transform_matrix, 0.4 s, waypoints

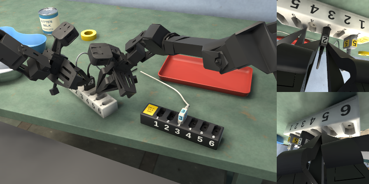R 360 76 849, -24 64 -73, -69 -64 -34, 0. L 369 119 872, 69 -31 -66, 41 91 0, 13. Camera -147 -268 1322, 71 32 -62, 39 -92 -2
right matrix: 0.687 -0.687 -0.235 0.360 -0.423 -0.642 0.639 0.076 -0.590 -0.340 -0.732 0.849; gripper: 0.000
left matrix: -0.599 0.409 0.689 0.369 0.270 0.913 -0.307 0.119 -0.754 0.002 -0.657 0.872; gripper: 0.013

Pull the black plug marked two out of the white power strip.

right matrix: 0.689 -0.683 -0.242 0.359 -0.424 -0.651 0.629 0.074 -0.587 -0.331 -0.739 0.850
left matrix: -0.566 0.412 0.714 0.377 0.241 0.911 -0.334 0.111 -0.788 -0.017 -0.615 0.912; gripper: 0.003
